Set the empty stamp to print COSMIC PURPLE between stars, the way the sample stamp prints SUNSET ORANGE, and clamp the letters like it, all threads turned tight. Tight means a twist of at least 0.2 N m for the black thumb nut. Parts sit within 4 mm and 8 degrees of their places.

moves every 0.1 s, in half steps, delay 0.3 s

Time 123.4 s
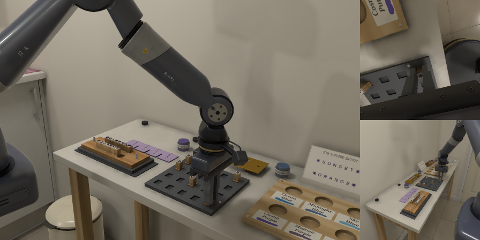C521 R519616426500600501440501420013e460496423

R497458501
R485442512
R467434528
R444448547
R428474560
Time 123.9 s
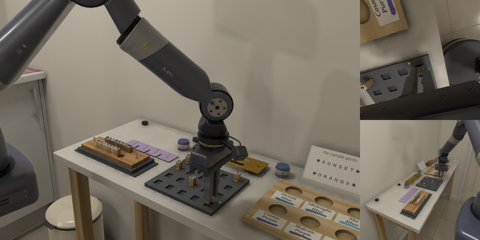C521 R519612427500600501440501420013e458494423

R421494568
R420500569
R421500568
R423500569
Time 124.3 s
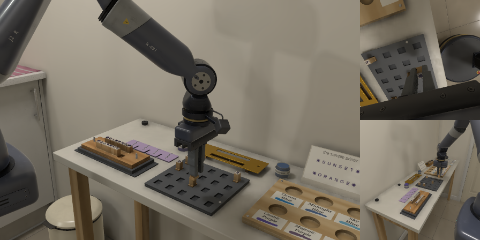C521 R508602436500600500440501420013e448484427

R420498569
R421498568
R422500566
R421500568
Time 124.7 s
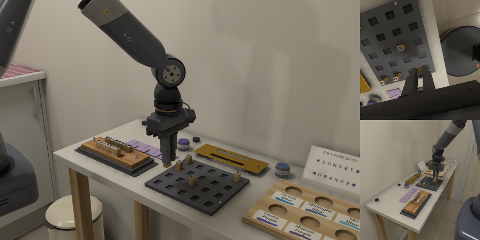C521 R491602451500600500440500420013e439478435

R425498565
R429498563
R439508551
R453518538
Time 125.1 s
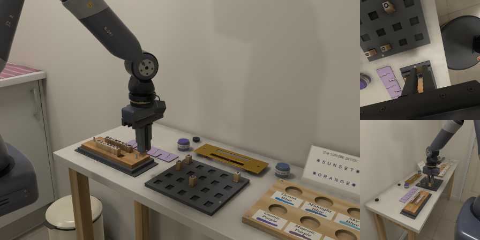C521 R474602466500600500440500420013e430474442

R473526523
R488532511
R496526502
R498512499
